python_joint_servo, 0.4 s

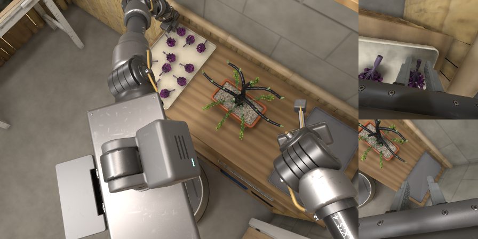R joints 133 10 -102 120 -60 1 114, 479 8 1293, 47 28 -84, 88 -6 48, 36. L joints 32 71 -98 47 -9 13 35, 310 804 769, 27 20 -94, 74 58 33, 27. Torso joints 860. Base. Camera 136 -67 1983, 4 28 -96, 96 -27 -4
right.servo_j([2.322, 0.177, -1.777, 2.100, -1.048, 0.021, 1.995])
right.gripper.move(0.036)
left.servo_j([0.561, 1.235, -1.709, 0.818, -0.165, 0.219, 0.608])
left.gripper.move(0.027)
torso.move(0.860)
base.move(0.000, 0.000, 0.000)

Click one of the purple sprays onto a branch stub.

left.servo_j([0.560, 1.234, -1.709, 0.815, -0.166, 0.222, 0.608])
left.gripper.move(0.000)
base.move(0.000, 0.000, -0.001)
